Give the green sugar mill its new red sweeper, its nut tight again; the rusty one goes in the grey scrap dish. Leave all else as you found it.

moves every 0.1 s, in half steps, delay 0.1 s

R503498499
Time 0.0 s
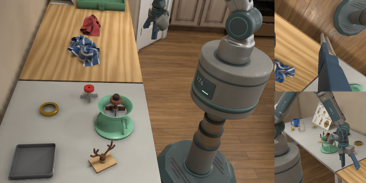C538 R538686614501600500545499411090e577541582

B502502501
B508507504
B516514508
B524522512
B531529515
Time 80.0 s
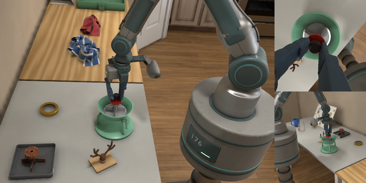C538 R498690479501600500595499533027e541541467

R503496492499564502500
R502496489499596502500
R499496487499616502500
R497498486499626502500
R494498487498628503500
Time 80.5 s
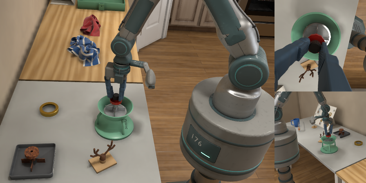C538 R497690477501600500596499472026e540541466

R492496490500626504500
R491496492501626503500
R489496495501628503500
R489496498501628503500
R490498501501628503500
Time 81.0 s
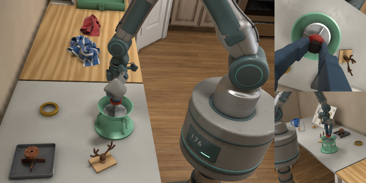C538 R495690475501600500517500401026e539542465

R491498503501626503500
R491498506501626503500
R493498507502628501500
R496498509502628501500
R498498511502628501500
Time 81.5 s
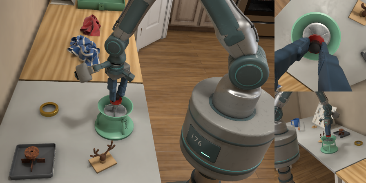C538 R492690477501600499419500442026e538543466

R502498511502626501500
R504498512502626501500
R507498512500628500500
R509498508500628500500
R512498508500628500500
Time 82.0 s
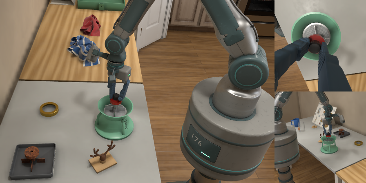C538 R492690480500600500412500548026e538543468

R513498506500624500500
R512498503498608499500
R510498499498586499500
R506498499500550500500
R503498499500520500500
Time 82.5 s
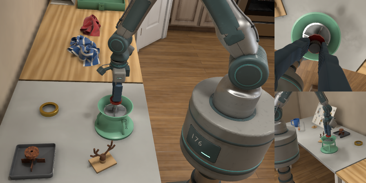C538 R494690482500600500492500600026e539543469

hold
hold
R500498500500498500514
hold
hold
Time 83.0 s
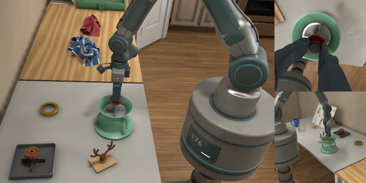C538 R495690482500600500501500600026e540543469

hold
R503496499500494500500
R499496502500468500500
R494496506500438500500
R489498502500406500500
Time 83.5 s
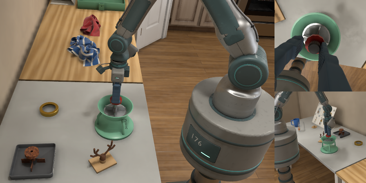C538 R494690482500600500492500600041e539543469

R486498496500384500500
R487498487500374500500
R489496484500372500500
R495496482502372501500
R498496482501374503500
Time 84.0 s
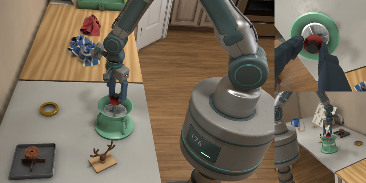C538 R490690481501600500413501550041e538544468

R501498479499374502500
R506498480500374500500
R512498482500372500500
R515496484500372500500
R518496488500372500500
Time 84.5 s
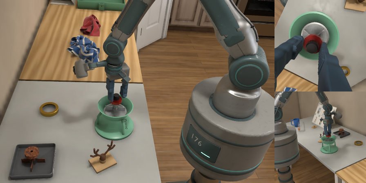C538 R491690476500600501417501444041e538543465

R520498491500374500500
R522498495498374499500
R522498500500374500500
R523498505501372498500
R522498507501372498500
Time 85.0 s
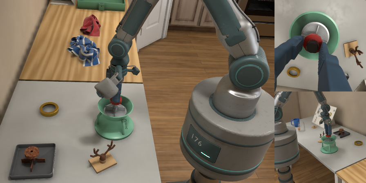C538 R495690474499600500515500401041e540542464

R518498512501372498500
R516498515501374498500
R511496519501374498500
R507496519501376498500
R500498514500390500500
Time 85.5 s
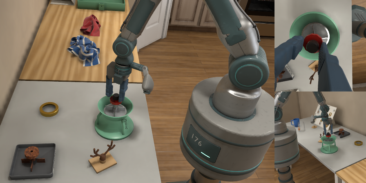C538 R499690477500600500595500470041e541541466

R495498511500414500460
R494498506502450501500
hold
hold
hold
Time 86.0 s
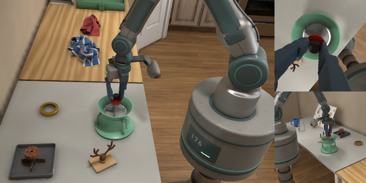C538 R498690480500600500595500532027e541541468

hold
R503498499500506500500
R503498495499530502500
R503498492499562502500
R503498488499594502500
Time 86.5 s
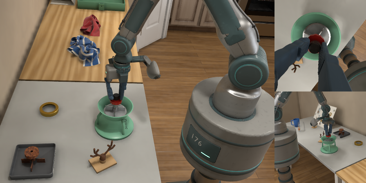C538 R498690479500600500597500524027e541541468

R500498486499616502500
R497498486499626502500
R494498487499626502500
R491498487498626503500
R489498491498628503500
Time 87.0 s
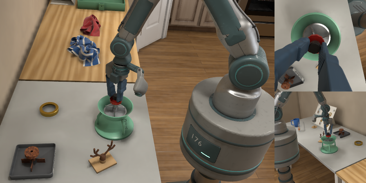C538 R497690476501600500575499433027e540541466

R487498494500628504500
R488498497501628503500
R488498500501626503500
R489498502501626503500
R491498506501628503500
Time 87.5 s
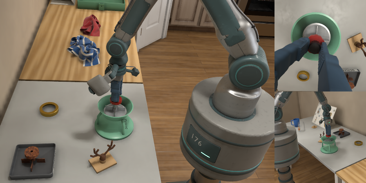C538 R493690475501600500472500404027e539542465

R492498509501628503500
R495498511501628503500
R497498512502628501500
R501498513502628501500
R504498512502628501500
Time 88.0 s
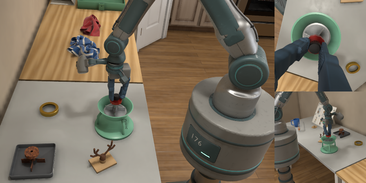C538 R491690478501600500401501483027e538543466

R507498512500628500500
R510498511500628500500
R513498509500628500500
R515498507500624500500
R514498504500608500500
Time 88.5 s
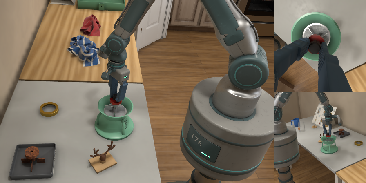C538 R492690481500600500442500581027e539543468

R512498500500586500500
R507498500500550500500
R504498498500520500500
hold
hold
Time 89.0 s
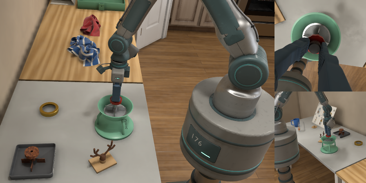C538 R494690482500600500501500600027e539543469

R501498498500498500514
hold
hold
hold
R501498498500494500500
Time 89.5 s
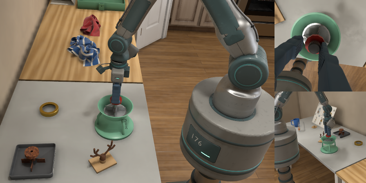C538 R494690482500600500500500600041e539543469

R498498503500470500500
R494496506500440500500
R489496502500408500500
R486498496500388500500
R488498490500378500500
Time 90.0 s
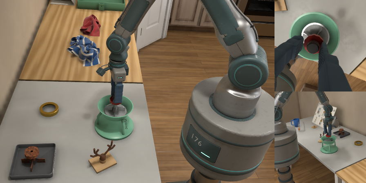C538 R493690483501600500464500593041e539543469

R491498485499378502500
R495496482499378502500
R498496482499378502500
R500496481502378501500
R506498480502378501500
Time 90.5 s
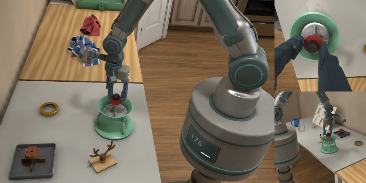C538 R490690479501600500401501513041e537544467

R510498480500378500500
R513498484498378499500
R515496488500378500500
R518498490500376500500
R522498492500376500500
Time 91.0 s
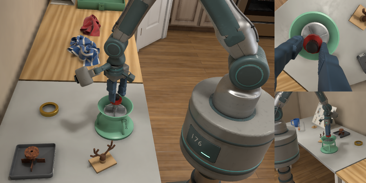C538 R491690475500600501442501419041e538543464

R521498497498378499500
R522496502500378500500
R523498505500378500500
R521498509501378498500
R517498511501378498500
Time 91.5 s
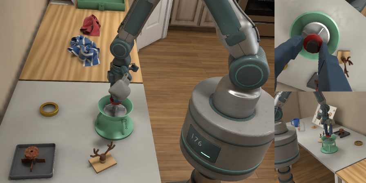C538 R496690474499600500544500410041e540541465

R512496515501378498500
R510498518501378498500
R506498520501378498500
R502498518502380501500
R496496514502396501500
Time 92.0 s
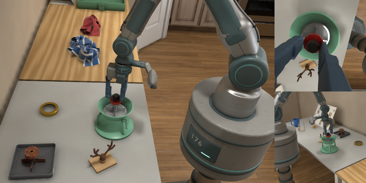C538 R499690478500600500600500496041e541541467

R493498507503418499460
R493498503501452498500
hold
hold
R503496499501506503500
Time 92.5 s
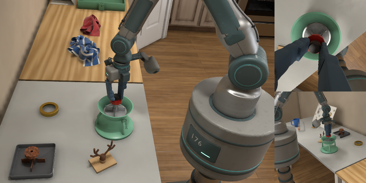C538 R497690480501600500584499554027e540542468

R504496498501528503500
R504496493501558503500
R504496491499588502500
R503496488498606503500
R501496487498616503500
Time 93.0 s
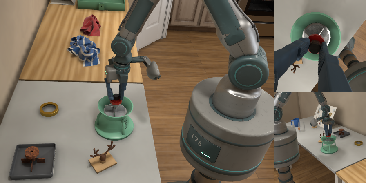C538 R498690479501600501598499520027e540542467

R499496487498618503500
R496496488498618503500
R493496488498618503500
R492498490500618504500
R491498492501618503500
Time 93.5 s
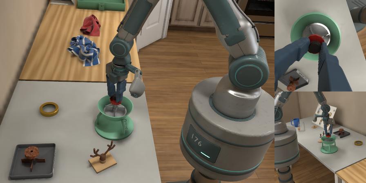C538 R497690476501600500568499427027e540542466

R491498496501616503500
R489498498501616503500
R490498501501618503500
R491498503501618503500
R491498506502618501500
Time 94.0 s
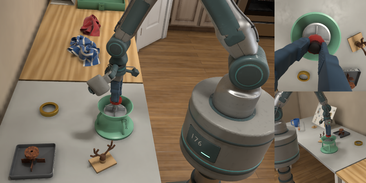C538 R493691475501600499472500404027e538543465

R493498507502618501500
R496498509502618501500
R498498511502616501500
R500498512502616501500
R502498511500618500500
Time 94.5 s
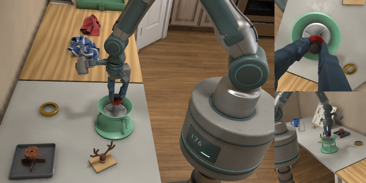C538 R491691478500600500403500475027e538544467

R505498510500618500500
R508498510500618500500
R509498508500618500500
R512498508500618500500
R515498507499604497500
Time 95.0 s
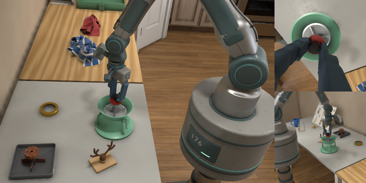C538 R492691481499600500429500570028e538543468

R514498504499582497500
R510498499500548500500
R506498499500520500500
hold
hold
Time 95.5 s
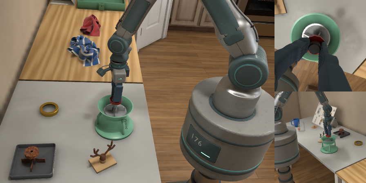C538 R493691482499600501479499598027e539543469

R507498500498522499500
R507498500498540499500
R507498500498536499500
hold
hold
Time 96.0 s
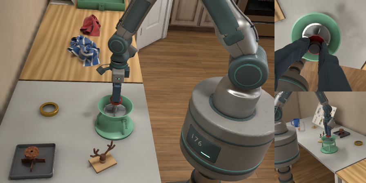C538 R494691482500600500497500600027e539543469

R503496499
hold
R503496499500502500521
hold
hold
hold
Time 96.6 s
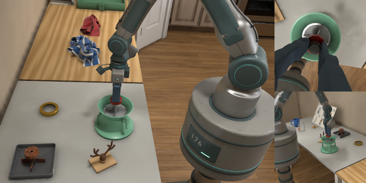C538 R494691482500600501498499600036e539543469

hold
hold
R503492499
R503480502
R502458504499500502508
R502436504
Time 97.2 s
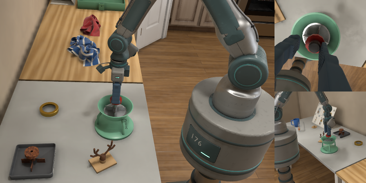C538 R494689482501600500499500600048e540542469

R503422502500502500534
R503418499
R503430499500500500515
R503450499
R502470501
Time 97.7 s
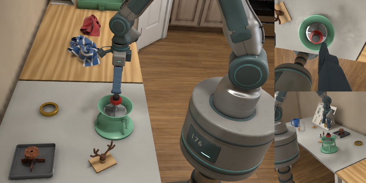C538 R494671482500600500499500600090e552533465

R502486501
hold
hold
hold
hold
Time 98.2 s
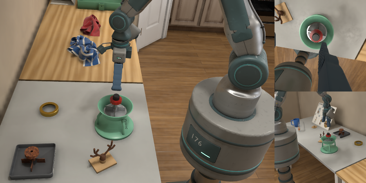C538 R494669483500600500499500600090e554532465

hold
hold
hold
hold
hold
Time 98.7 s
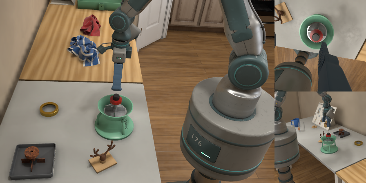C538 R494669483500600500499500600090e554532465

done
